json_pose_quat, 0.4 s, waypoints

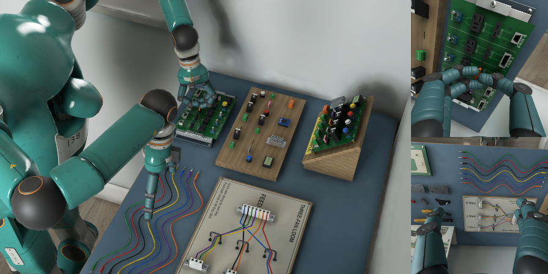R 400 -180 260, 0 0 -100, 0 100 0, 126, tips 0 -75 146, 12 74 147, -12 74 147. L 362 371 40, 24 -6 -97, -95 -20 -22, 0, tips 0 6 128, 12 -10 130, -12 0 127. Base. Camera 691 -1154 1357, -14 72 -68, 97 24 5
{"right": {"position": [0.400, -0.180, 0.260], "rotation": [0.001, 0.000, -1.000, -0.001], "gripper": 0.126, "thumb": [0.000, -0.075, 0.146], "index": [0.012, 0.074, 0.147], "middle": [-0.012, 0.074, 0.147]}, "left": {"position": [0.362, 0.371, 0.040], "rotation": [0.053, -0.768, 0.629, -0.110], "gripper": 0.000, "thumb": [0.000, 0.006, 0.128], "index": [0.012, -0.010, 0.130], "middle": [-0.012, 0.000, 0.127]}, "base": [0.000, 0.000, 0.000]}

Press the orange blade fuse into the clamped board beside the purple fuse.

{"right": {"position": [0.401, -0.179, 0.261], "rotation": [0.000, 0.000, -1.000, -0.001]}, "left": {"position": [0.360, 0.377, 0.028], "rotation": [0.051, -0.770, 0.628, -0.102], "thumb": [0.000, -0.007, 0.120], "index": [0.012, 0.007, 0.123], "middle": [-0.012, 0.006, 0.124]}}
